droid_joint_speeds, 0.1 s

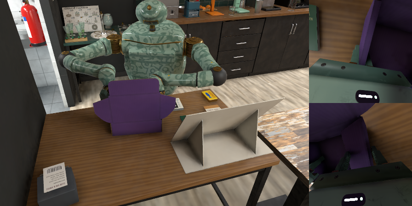R joints 102 42 -90 114 100 -86 85, 541 -120 74, 29 21 -93, 26 -95 -14, 64. L joints 99 28 -97 120 98 -110 145, 479 90 20, 30 8 -95, 27 -96 0, 9. Torso joints 192. Base. Camera 1403 230 739, -82 -15 -55, -17 99 -1

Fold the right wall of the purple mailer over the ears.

[-0.12, -0.12, -0.20, -0.06, -0.33, -0.13, 0.13, 0.63, -0.01, 0.00, 0.01, -0.02, -0.01, 0.01, -0.02, 0.94, 0.000, 0.000, 0.000, 0.00]
